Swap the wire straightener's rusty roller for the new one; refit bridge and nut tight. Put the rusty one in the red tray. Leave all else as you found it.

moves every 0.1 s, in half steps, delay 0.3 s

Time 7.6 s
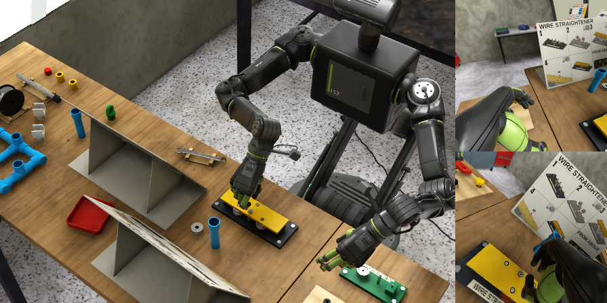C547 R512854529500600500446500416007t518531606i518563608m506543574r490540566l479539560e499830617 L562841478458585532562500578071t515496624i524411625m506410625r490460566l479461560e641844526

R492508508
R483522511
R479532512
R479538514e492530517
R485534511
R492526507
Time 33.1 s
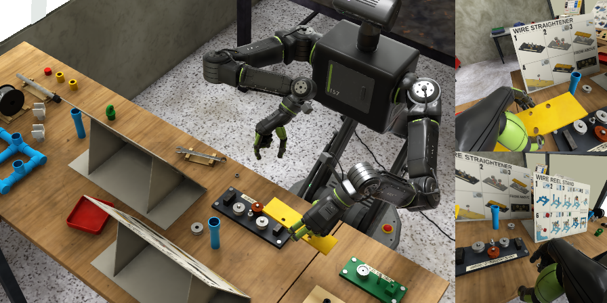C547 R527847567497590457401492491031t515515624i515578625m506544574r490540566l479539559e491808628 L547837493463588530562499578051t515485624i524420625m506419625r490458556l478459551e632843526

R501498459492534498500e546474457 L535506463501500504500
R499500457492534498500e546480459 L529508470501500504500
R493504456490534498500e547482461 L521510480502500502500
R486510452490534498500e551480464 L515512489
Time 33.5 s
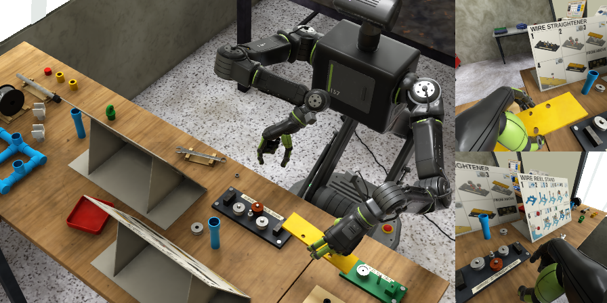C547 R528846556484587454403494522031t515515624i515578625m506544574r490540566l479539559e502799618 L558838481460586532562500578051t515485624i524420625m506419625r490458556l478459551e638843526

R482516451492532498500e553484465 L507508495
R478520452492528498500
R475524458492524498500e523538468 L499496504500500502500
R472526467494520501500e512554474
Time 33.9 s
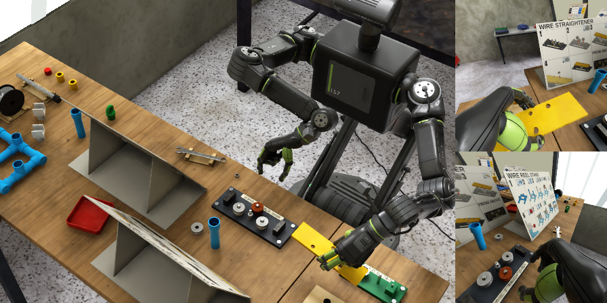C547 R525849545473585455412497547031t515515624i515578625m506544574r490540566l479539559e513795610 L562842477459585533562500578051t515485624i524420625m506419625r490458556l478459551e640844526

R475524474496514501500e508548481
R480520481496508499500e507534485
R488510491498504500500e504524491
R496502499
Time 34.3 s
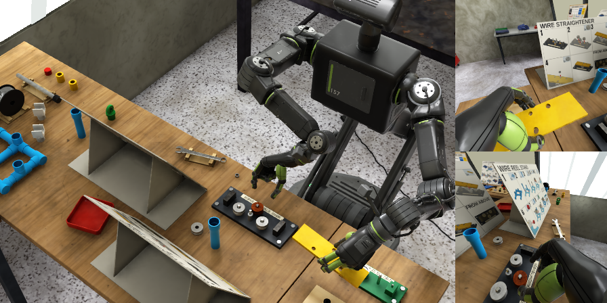C547 R519854537466583456420499560031t515515624i515578625m506544574r490540566l479539559e516804605 L562842477458585533562500578051t515485624i524420625m506419625r490458556l478459551e640844526

hold
hold
R499498504
hold
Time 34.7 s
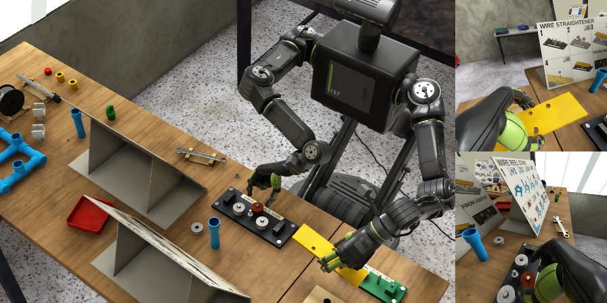C547 R518856535466583456421500562031t515515624i515578625m506544574r490540566l479539559e517807604 L562842477458585533562500578051t515485624i524420625m506419625r490458556l478459551e640844526

R499498506 L497494505
R499498506
hold
R499498504
hold
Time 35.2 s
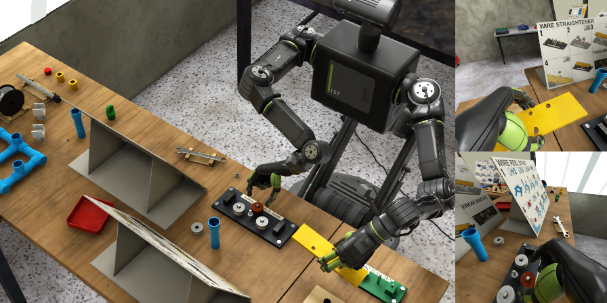C547 R518856535465583456421500562031t515515624i515578625m506544574r490540566l479539559e516807604 L561841477458585533562500578051t515485624i524420625m506419625r490458556l478459551e640844526

Li498517498m500516497r500499499
R499506504
R497514503500502500500
R498520502
R500524502e501526494
R500526502e499530496
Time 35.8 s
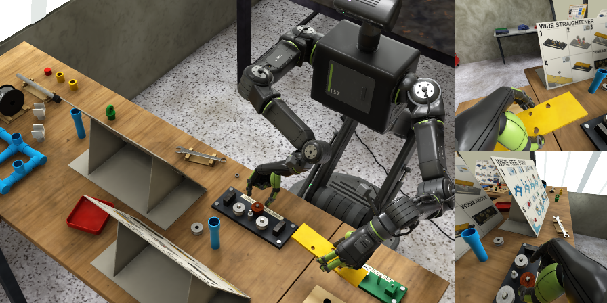C547 R517857535465583456421500562031t515515624i515578625m506544574r490540566l479539559e516808604 L561841477458585533562500578051t515485624i524419626m506419626r490457556l478459551e640844526

R499526504e499530496
R499520504e501522496
R499518504e500518498
R499512504
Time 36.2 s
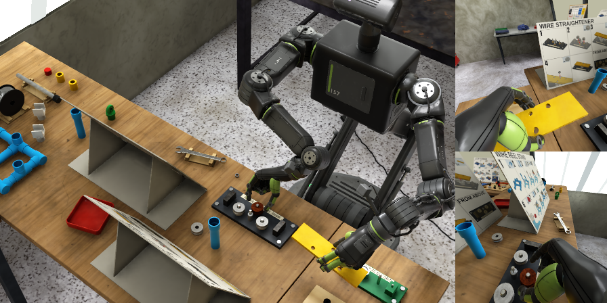C547 R517863535465583456422500562031t515515624i515578625m506544574r490540566l479539559e516814603 L561841477458585533562500578051t515485624i524419626m506419626r490457556l478459551e640844526

R499508504
R500504502
hold
hold
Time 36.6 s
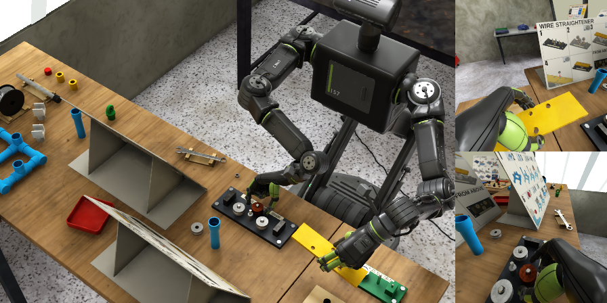C547 R517867535465583456422500562031t515515624i515578625m506544574r490540566l479539559e515816603 L561841477458585533562500578051t515485624i524419626m506419626r490457556l478459551e640844526

Rt500504500i500496500
Rt500505500i500495500
Rt500505500i500495500
Rt500504500i500494500
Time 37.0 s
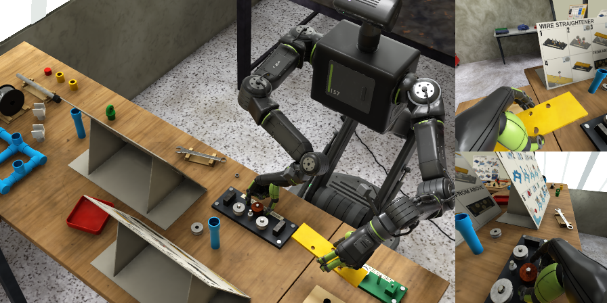C547 R517867535465583456422500562028t515517624i515577626m506544574r490540566l479539559e516816603 L561841477458585533562500578051t515485624i524419626m506419626r490457556l478459551e640844526

Rt500504500i500494500
Rt500504500i500494500
Rt500499500i500497500
Rt500504499i501494499r500500499
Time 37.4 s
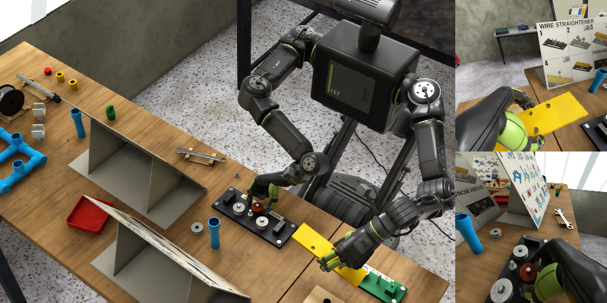C547 R517867535465583456422500562021t515521624i515571626m506543574r490540566l479539559e516816603 L561841477458585533562500578051t515485624i524419626m506419626r490457556l478459551e640844526

Rt500510498i501489497m500500497r500500497l501501498
Rt501515497i502486496
Rm500500497r500500497l501500497
R501490504t501515497i502486497m500500497r500500497l500500497
R501480504m500500497r500500497
R501468504m500500497r500500497l500500498
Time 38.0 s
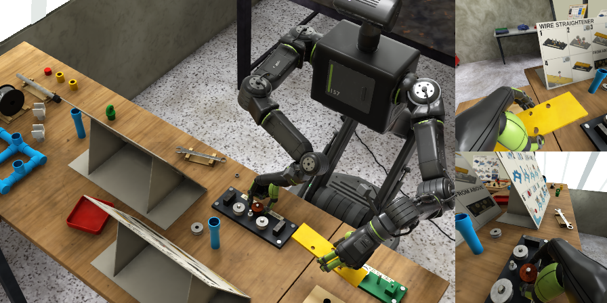C547 R517867535465583456422500562018t515523624i516568625m506544572r490540564l479540558e516816603 L561841477458585533562500578051t515485624i524419626m506419626r490457556l478459551e640844526

R499460504m500500497r500500497l500501498 L501496504
R497448505500494500500
R490440508500484500500i501486496m500500497r500501498l500501498e483448521
R478440516498478500500e473424537
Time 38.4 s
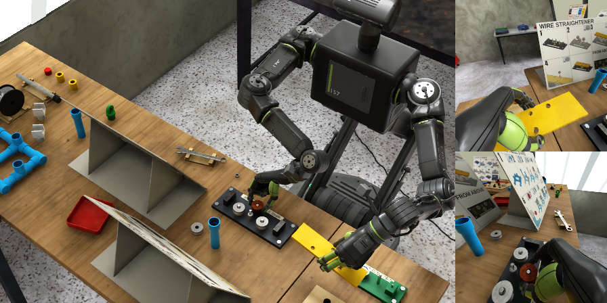C547 R517863535465583456422500562018t515523624i516568626m506544568r490540560l479539554e515813603 L561841477458585533562500578051t515485624i524419626m506419626r490457556l478459551e640844526

R467440521500472500500e465428548
R458440525500468500500t502515497m500501498r499501499l500501499e452446561
R450440530500466498500
R444438533502466498500
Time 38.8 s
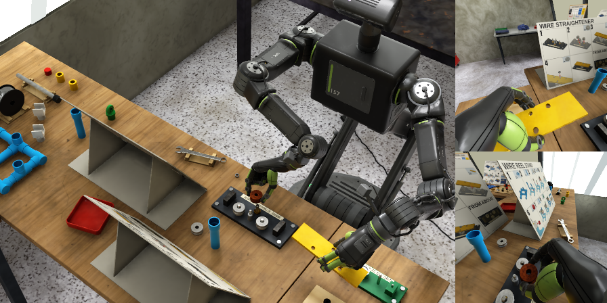C547 R514851537471583452414500552018t515523624i515568625m506544565r490541558l478541552e509799611 L562842477458585533562500578051t515485624i524419626m506419626r490457556l478459551e640844526

R437438535502464500500r500501499
R434438539500464500500
R434438541500464500500e448502595
R429436544500464500500
